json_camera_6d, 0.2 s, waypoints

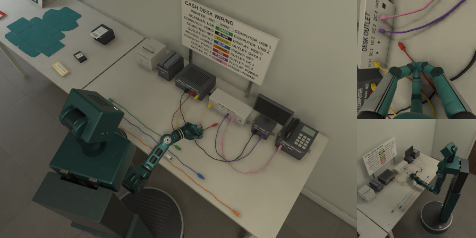R 129 69 1459, 66 3 75, -56 69 46, 0, tips 0 -6 155, 5 3 154, -6 3 154. Base. Camera 1292, -3 -53 -85
{"arm": {"position": [0.129, 0.069, 1.459], "rotation": [0.507, 0.722, -0.470, -0.555, 0.691, 0.463], "gripper": 0.000, "thumb": [0.000, -0.006, 0.155], "index": [0.005, 0.003, 0.154], "middle": [-0.006, 0.003, 0.154]}, "base": [0.000, 0.000, 0.000]}

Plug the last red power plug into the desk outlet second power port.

{"arm": {"position": [0.129, 0.068, 1.458], "rotation": [0.507, 0.722, -0.470, -0.557, 0.691, 0.461], "gripper": 0.013, "thumb": [0.000, 0.009, 0.145], "index": [-0.013, -0.007, 0.140], "middle": [0.011, -0.007, 0.141]}, "base": [0.000, 0.000, 0.000]}
